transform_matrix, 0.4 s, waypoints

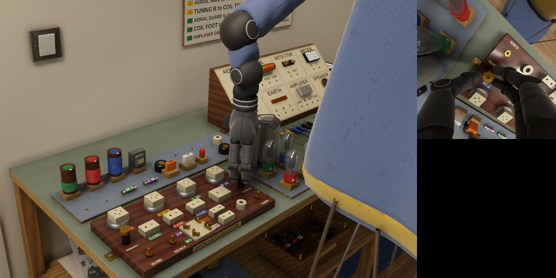R 519 -116 68, -2 -2 -100, -59 81 -1, 23, tips 0 -24 177, 15 23 178, -15 22 178. Base. Camera -166 665 670, 65 -62 -44, -68 -73 4
matrix: -0.807 -0.590 -0.017 0.519 -0.590 0.807 -0.025 -0.116 0.028 -0.010 -1.000 0.068; gripper: 0.023; thumb: 0.000 -0.024 0.177; index: 0.015 0.023 0.178; middle: -0.015 0.022 0.178
base: 0.000 0.000 0.000

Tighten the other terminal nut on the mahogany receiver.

matrix: -0.166 -0.986 -0.015 0.521 -0.986 0.166 -0.022 -0.113 0.025 0.011 -1.000 0.067; thumb: 0.000 -0.023 0.177
